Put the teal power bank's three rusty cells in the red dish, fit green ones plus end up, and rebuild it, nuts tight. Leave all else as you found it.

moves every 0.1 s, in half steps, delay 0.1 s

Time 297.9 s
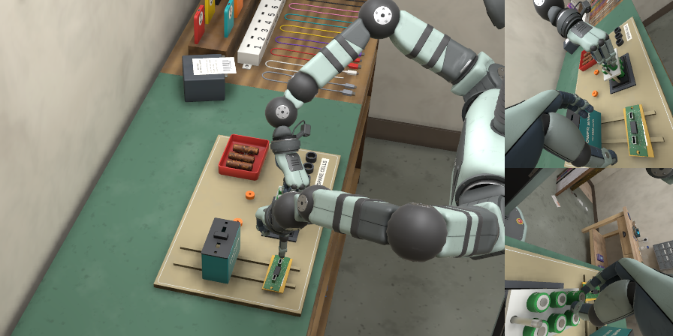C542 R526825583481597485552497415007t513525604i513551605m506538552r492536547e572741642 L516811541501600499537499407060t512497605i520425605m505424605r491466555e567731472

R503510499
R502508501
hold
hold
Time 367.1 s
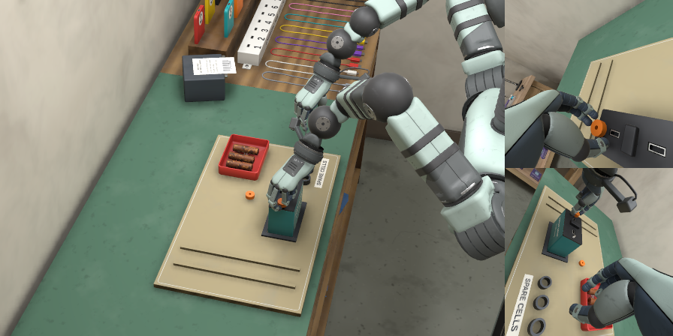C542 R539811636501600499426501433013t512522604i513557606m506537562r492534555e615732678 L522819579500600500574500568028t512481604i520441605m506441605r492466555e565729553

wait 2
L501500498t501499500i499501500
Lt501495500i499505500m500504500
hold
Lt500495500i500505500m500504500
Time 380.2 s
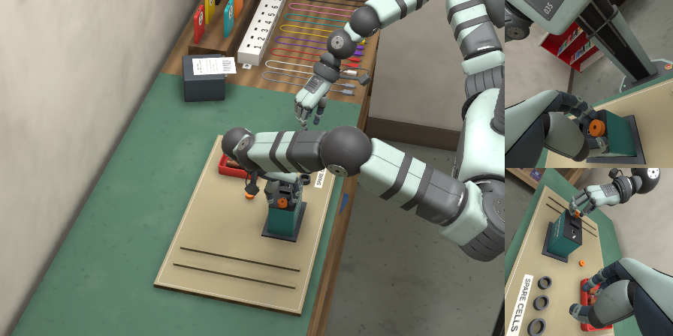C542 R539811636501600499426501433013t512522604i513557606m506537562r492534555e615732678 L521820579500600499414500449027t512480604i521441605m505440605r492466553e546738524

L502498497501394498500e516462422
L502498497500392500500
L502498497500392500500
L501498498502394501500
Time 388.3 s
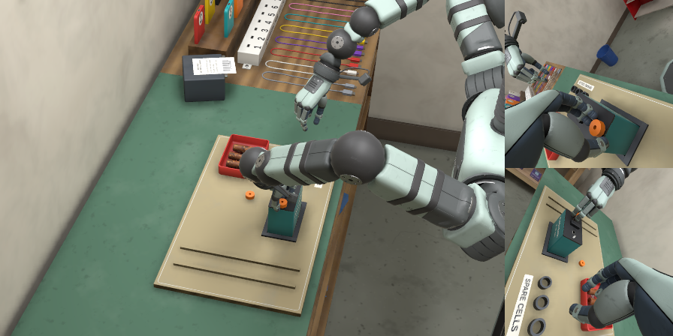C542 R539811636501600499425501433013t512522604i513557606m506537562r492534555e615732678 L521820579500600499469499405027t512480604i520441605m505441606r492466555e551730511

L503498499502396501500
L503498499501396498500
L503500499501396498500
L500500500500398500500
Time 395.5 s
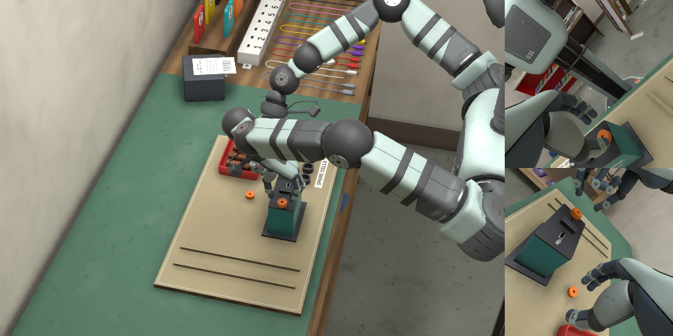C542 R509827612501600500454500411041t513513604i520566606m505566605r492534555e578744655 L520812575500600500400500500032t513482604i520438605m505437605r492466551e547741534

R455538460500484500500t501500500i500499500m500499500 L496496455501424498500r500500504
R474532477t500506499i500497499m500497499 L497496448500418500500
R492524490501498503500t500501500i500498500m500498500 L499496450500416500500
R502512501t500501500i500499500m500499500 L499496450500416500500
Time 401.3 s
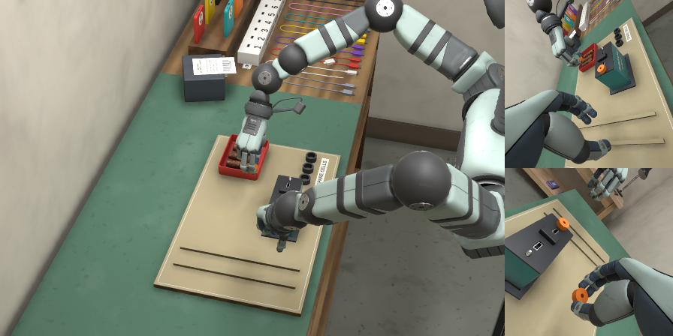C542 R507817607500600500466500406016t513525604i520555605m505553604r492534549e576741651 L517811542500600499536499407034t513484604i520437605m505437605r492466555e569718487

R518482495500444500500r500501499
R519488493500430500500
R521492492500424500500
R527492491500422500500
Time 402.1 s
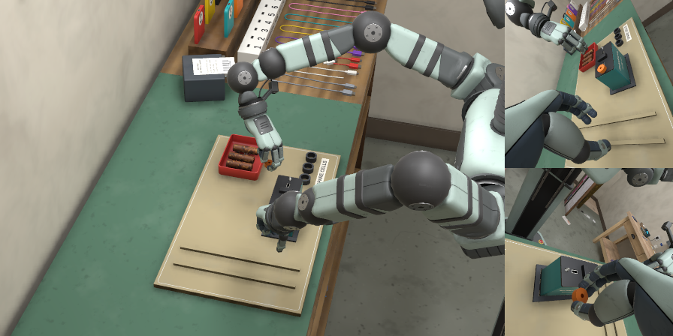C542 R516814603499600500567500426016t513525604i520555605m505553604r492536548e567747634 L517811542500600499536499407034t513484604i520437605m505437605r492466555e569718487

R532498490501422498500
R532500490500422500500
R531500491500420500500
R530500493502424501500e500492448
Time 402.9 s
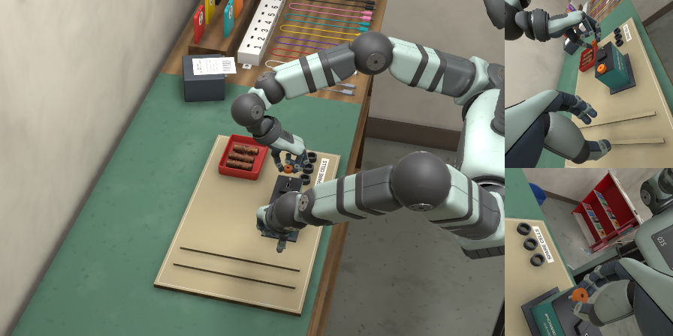C542 R525814600500600500598500518016t513525604i520555605m505553604r492536548e566746614 L517811542500600500536500407034t513484604i520437605m505437605r492466555e569718487

R512516500500494500500
R509516501
hold
Rm500499500
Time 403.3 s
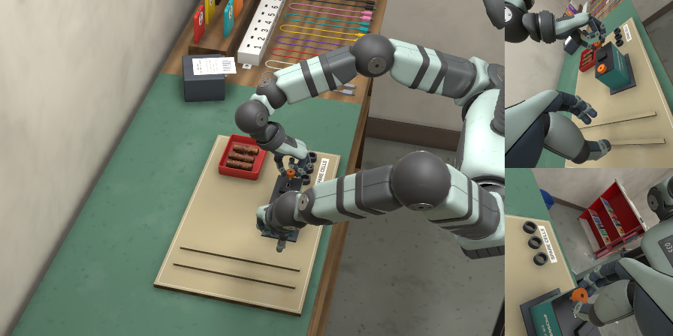C542 R526817600500600500598500521016t513525604i520555605m505553604r492536548e566746613 L516811542500600499536499407034t513484604i520437605m505437605r492466555e569718487

R504500500
hold
hold
hold
hold
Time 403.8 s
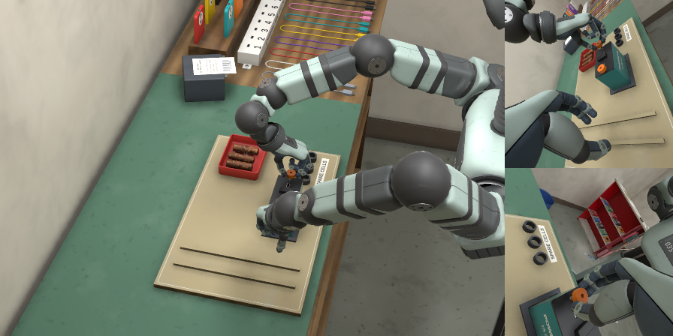C542 R527817600500600500598500521016t513525604i520555605m505554605r492536548e566746613 L516811542500600499536499407034t513484604i520437605m505437605r492466555e569718487

R502500504499500497500
R501502506500500493500
R500508504t500506498i500496499m500497499
R501510503
R504510500
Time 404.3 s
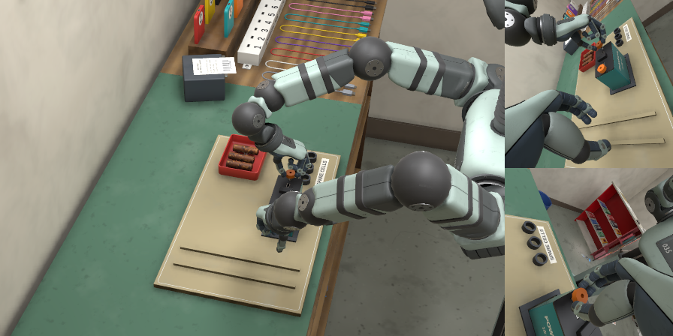C542 R526818600503600500598497521016t512526604i520555605m505554605r492536548e565749614 L516811542500600499536499407034t513484604i520437605m505437605r492466555e569718487

hold
Rt501505499m500498499
hold
hold
R503500502500522500500t501506499
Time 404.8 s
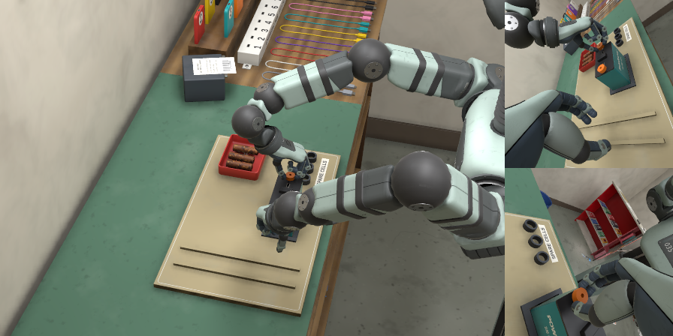C542 R526819600503600500598497521016t512526604i520554605m505554605r492536548e565749614 L517811542500600499536499407034t513484604i520437605m505437605r492466555e569718487

R503500502500550500500t501507499m500497499
R502500504502578501500i499495499
R501500503502598501500
R503500502502608501500r500501499
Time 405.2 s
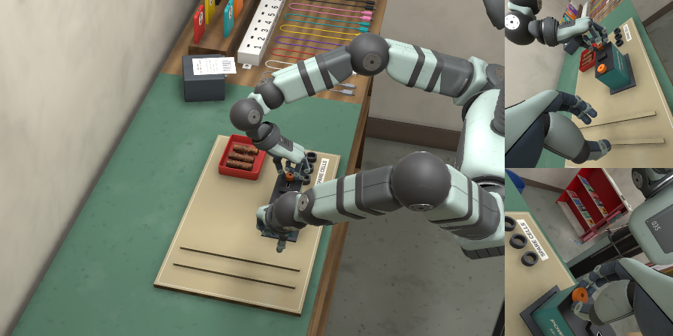C542 R526819600503600500595497468016t512526604i520555605m505554605r492536548e566747625 L516811542500600499536500407034t513484604i520437605m505437605r492466555e569718487

R503500502502610501500t502508498i499494499m500496499
R502500501500608500500t502507498i499495499
R502500501500608500500
R503500502502610501500
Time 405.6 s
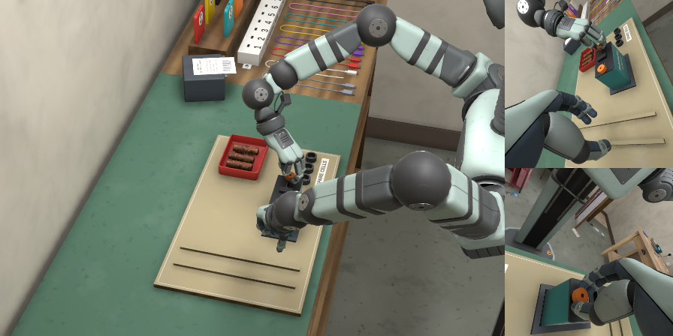C542 R526819600503600500551498414016t512526604i520554605m505553605r492537547e574738642 L517811542500600499536499407034t513484604i520437605m505437605r492466555e569718487

R503500502502610501500m500497499e551466565
R502502501502608501500
R502502501502608501500t502509498
R503500502502610501500t502510497i499494498m499496498
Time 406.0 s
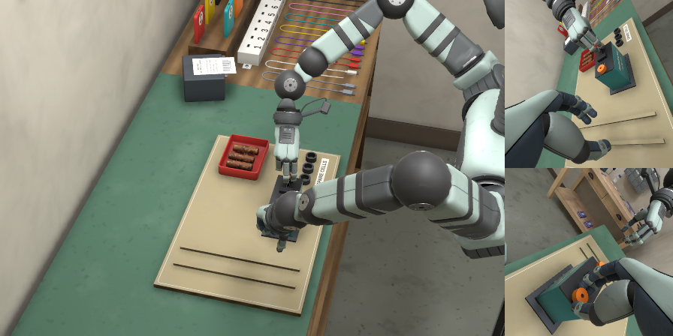C542 R526820601502600500472501404016t512525604i520554605m506553605r492537547e584731653 L517811542500600499536499407034t513484604i520437605m505437605r492466555e569718487

R503500502502610501500t503512496
R503500502501608503500m500495498e506470471
R503500499501608503500t502510497i499493498
R503500499499606502500e480476419
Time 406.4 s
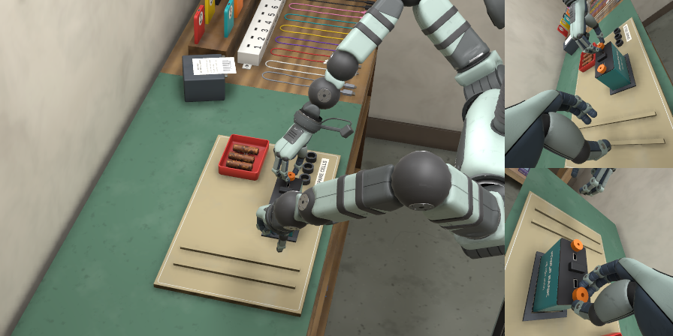C542 R527820601502600500411501455015t513527604i521555605m505554605r492537547e587723647 L517811542500600499536499407034t513484604i520437605m505437605r492466555e569718487

R503500499499602502500
R503500499500604500500
R503500499500608500500
R504500500499610502500
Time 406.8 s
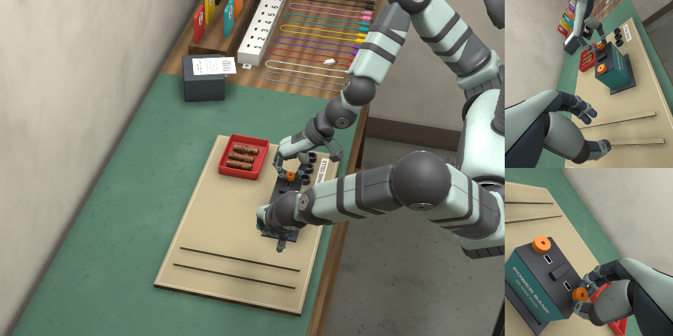C542 R527820601501600500405501530015t513526604i521554605m506553604r492537547e582721623 L517811542500600499536499407034t513484604i520437605m505437605r492466555e569718487

R504500500499610502500
R504500500500594500500
R504500500500570500500t502509498i498494498m499496499
R505500503499540502500t502507498m499497499
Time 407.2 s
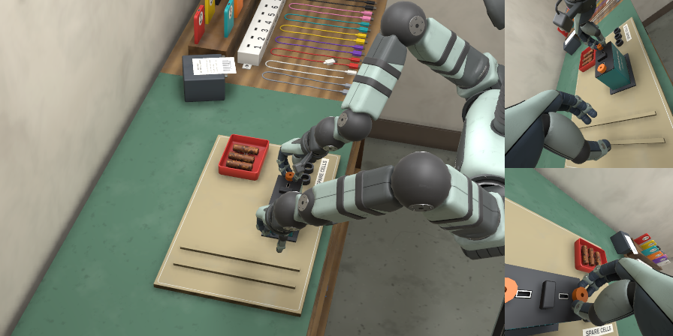C542 R527820600500600500449500586015t513526604i521554605m506553605r492537547e578727607 L516811542500600499536499407034t513484604i520437605m505437605r492466555e569718487

Rt502508498m500496499
R505500503500502500500t501510497i499493498
Rt501511497
Rt500509497i499494498m500497499
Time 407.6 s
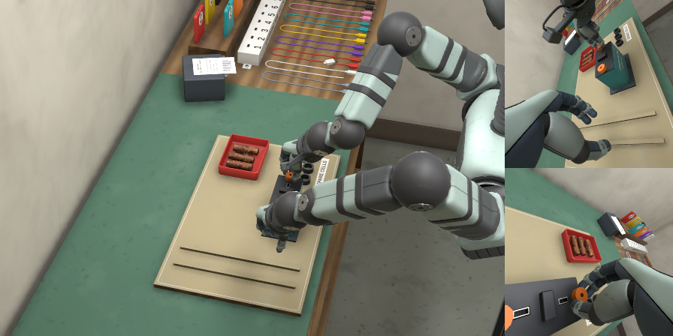C542 R527820600500600500459500591015t514526604i521554605m505553605r492537547e577728606 L517811542500600499536499407034t513484604i520437605m505437605r492466555e569718487

Rt500504499i499497499m500499499
R503498502500498500500t500499500i499500500m499500500
R503498502500494500500i500501500m500501500
R503498502500490500500t500499500i500501500m500501500
R502498501500474500500t500499500i500501500m500501500
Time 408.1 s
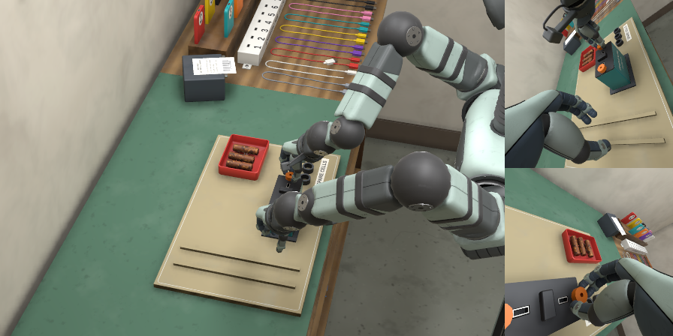C542 R527820601500600500457500590018t514524604i520556605m505554605r492537547e578727606 L516811542500600499536499407034t513484604i520437605m505437605r492466555e569718487

R502496501500454500500t500498500i500502500m500503500e507484533
R501496503500430500500t500496500i500504500m500504500
R501498503500410500500t500497500i500503500
R502498504501398503500i500501500m500502500r500499502
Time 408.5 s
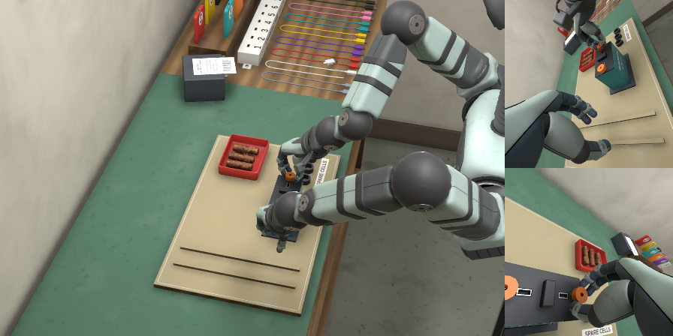C542 R527820601501600500424501565024t514522604i520559605m505557605r492537547e581722617 L517811542500600500536500407034t513484604i520437605m505437605r492466555e569718487

R502500504499396502500t499498500m500502500r500498505
R501500503500398500500r500498505
R501498503502400501500r500498505
R501498503502400501500r500499504e518534613
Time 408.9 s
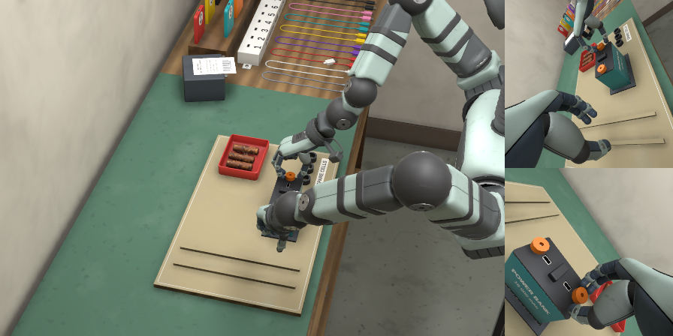C542 R527820601500600500400500495027t513520604i520559605m505559605r492535551e586721641 L517811542500600499536500407034t513484604i520437605m505437605r492466555e569719487

R500500500500396500500
R499500502500394500500r500500502
R499500502502394501500
R501498498502394501500
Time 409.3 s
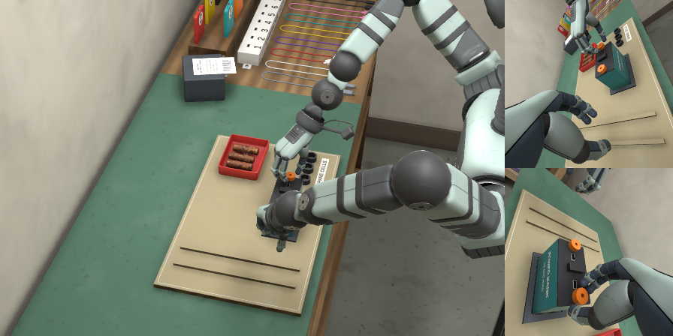C542 R527820601500600500439500421027t513519604i520559605m505559605r492534555e587729655 L517811542500600499536499407034t513484604i520437605m505437605r492466555e569718487

R502498497502396501500
R501500498500396500500
R503500499500394500500
R504500500502396501500
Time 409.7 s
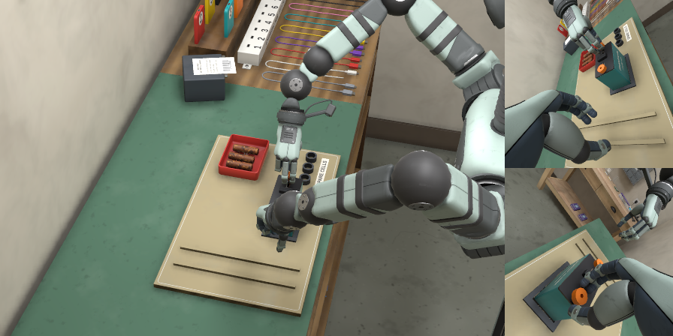C542 R526819601500600500503500400027t513519604i520559605m505559605r492534555e579735648 L517811542500600499536499407034t513484604i520437605m505437605r492466555e569718487

R504498498502396501500
R504498498501396498500
R506498499501396498500
R506498499502396501500
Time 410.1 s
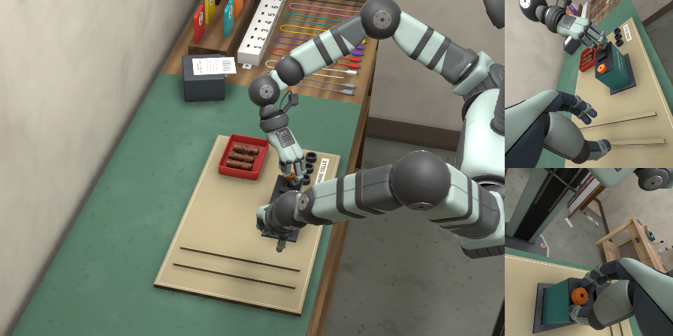C542 R526819600500600500572500431027t513519604i520559605m505559605r492534555e569742632 L517811542500600499536499407034t513484604i520437605m505437605r492466555e569718487

R506498499502396501500
R506500502502396501500
R506500502502396501500
R504498500503410499500
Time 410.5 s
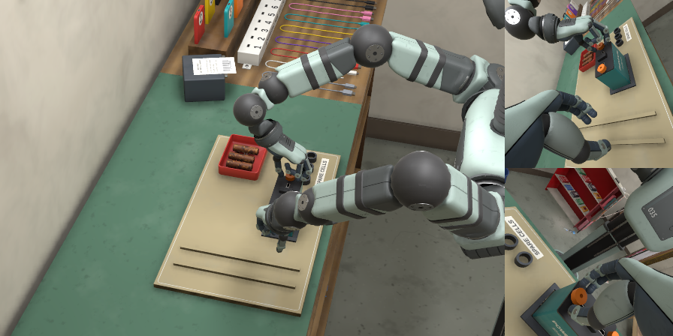C542 R527819600499600500600501502027t513519604i520559605m505559605r492534555e566746614 L516811542500600499536499407034t513484604i520437605m505437605r492466555e569718487

R504498500501432498500e499514452
R503498502500460500500
R504500505500484500500
hold
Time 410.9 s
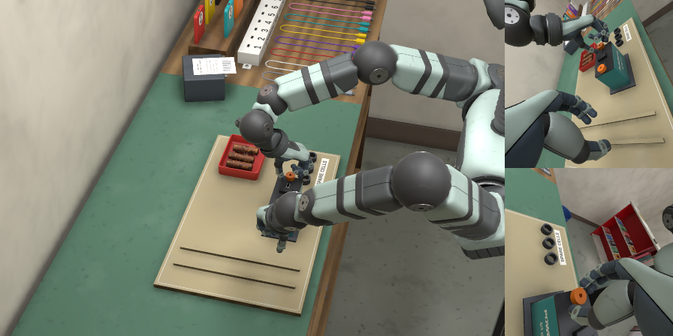C542 R527819600500600500590500544027t513519604i520559605m505559605r492534555e567746607 L517811542500600499536500407034t513484604i520437605m505437605r492466555e569718487

hold
hold
hold
Rt499502500i500498500m500499500
Rt499504500i500495500m500496500
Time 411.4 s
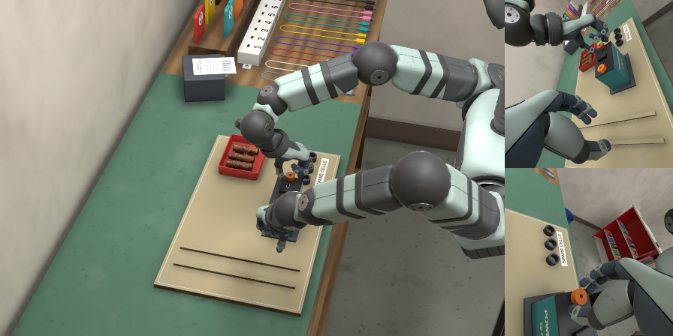C542 R527819600500600500590500544027t513520604i520559605m505559605r492534555e567746607 L517811542500600499536499407034t513484604i520437605m505437605r492466555e569718487

hold
Rt500504500i499495500m500496500
Rt500504500i499496500m500496500
Rt500499500i500499500m500498500
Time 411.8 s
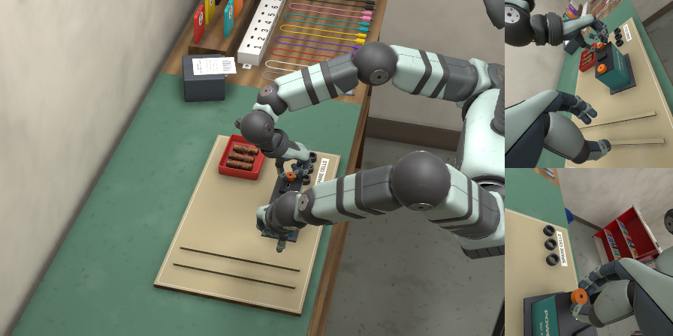C542 R527819600500600500590500544018t512523604i520554606m505554605r492534555e567746607 L516811542500600499536499407034t513484604i520437605m505437605r492466555e569718487

Rt500503499i500498499
Rt501508498i499496498m500499499r500500498
R504500500499506502500t501511497i499495498m500498498
R503500499499528502500m500498499r500500497
R503500502500554500500t501510497i499494498m500497499
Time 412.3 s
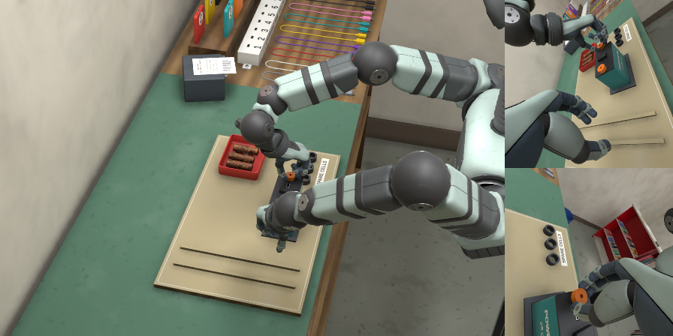C542 R527819600500600500592500540016t512525604i520554605m505553604r492534554e567746609 L516811542500600499536499407034t513484604i520437605m505437605r492466555e569718487

R503500502498580499500t501509498i499493499r500500498
R503500502498596499500t501508498r500500498
R503500502497604501500t501506499i499495499m500498500r500500498
R502500501499606502500t502507499r500500498
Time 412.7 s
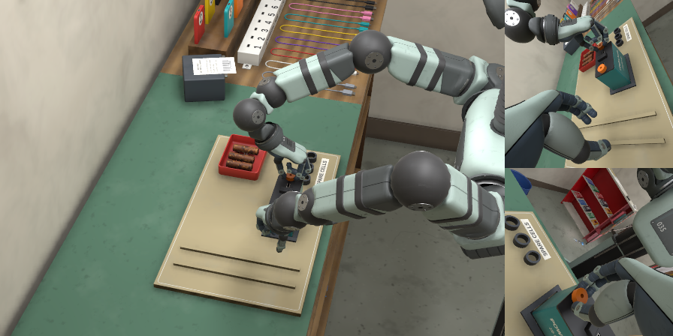C542 R527820600500600500598500480015t512525604i520553605m505553604r492534551e567745624 L516811542500600499536499407034t513484604i520437605m505437605r492466555e569718487

R502500501500606500500r500500498
R502500501498604499500t503508498r500500498
R501500503497604501500
R501500503499604502500
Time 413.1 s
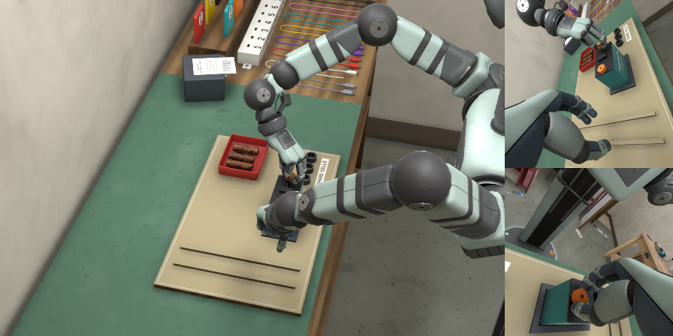C542 R527820600500600500555500416016t512525604i520553605m505553604r492534549e574737640 L517811542500600499536500407034t513484604i520437605m505437605r492466555e569718487

R502500501500606500500r500501499
R503500502498606499500
R503500502497604501500
R502500501499604502500t502508498i499494499m500497499r500501499e537474523
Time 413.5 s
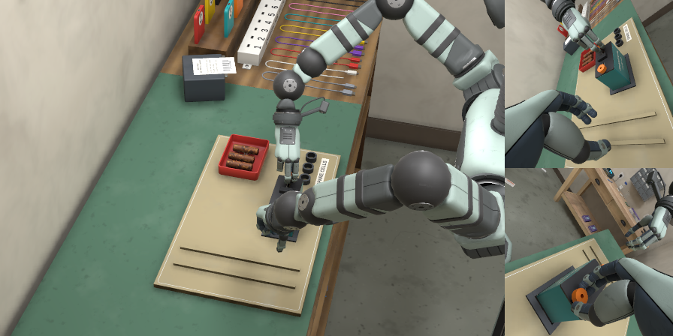C542 R527820600501600500479500402015t512525604i520554605m505553605r492535548e584729650 L517811542500600499536499407034t513484604i520437605m505437605r492466555e569718487

R502500501500606500500t502509497i499493498m500496498
R503500502500606500500t502510497r499501499
R503500499499606502500
R503500499499604502500
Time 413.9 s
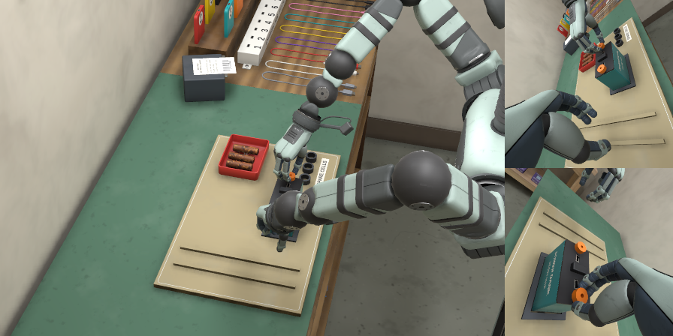C542 R527820601501600500416500446015t512526604i520554605m505553604r491536547e588722646 L517811542500600499536499407034t513484604i520437605m505437605r492466555e569718487

R503500499500602500500
R503500499500602500500
R503500499499604502500
R503498499497606501500
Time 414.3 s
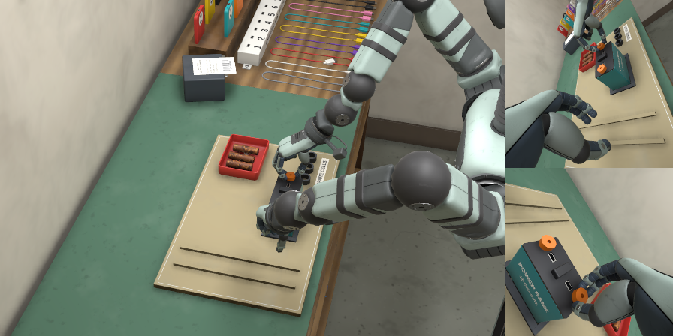C542 R527820601500600500402500519015t512526604i520554605m505553604r491536546e585718622 L517811542500600499536499407034t513484604i520437605m505437605r492466555e569718487

R503500499498608499500
R503500499498602499500e469542426
R504500500499584502500e463548460
R504500500499562502500
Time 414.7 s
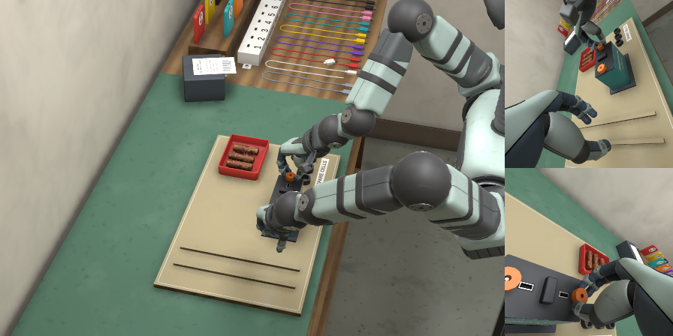C542 R527820601500600500441500581015t512526604i520553605m505553604r491536546e579725607 L516811542500600499536500407034t513484604i520437605m505437605r492466555e569718487

R503500502500534500500
Rt503508498
Rt503506499i499495499m500498500
hold
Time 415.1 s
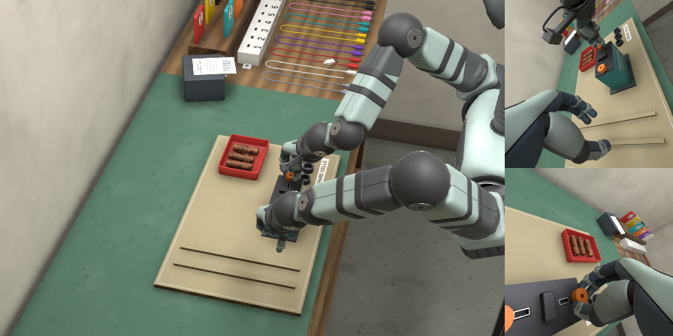C542 R527820600500600500460500592015t513525604i520554605m505553604r491536546e578728605 L517811542500600499536499407034t513484604i520437605m505437605r492466555e569718487

hold
hold
Rt501503499i499497499m500499499
R503498502498498499500t500500499i500501500m500501500
R503498502500494500500t500499500
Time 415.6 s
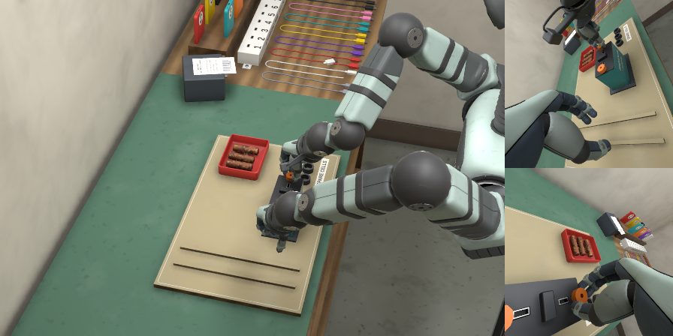C542 R527820601500600500459500591017t513524604i520554606m505553604r491536546e578728605 L516811542500600499536500407034t513484604i520437605m505437605r492466555e569718487

R502498501500486500500i500501500m500501500
R502498501500470500500t500499500i500501500m500501500
R503498502500450500500t500498500i500502500m500502500
R503498502500426500500t500496500i500504500m500504500e514474556
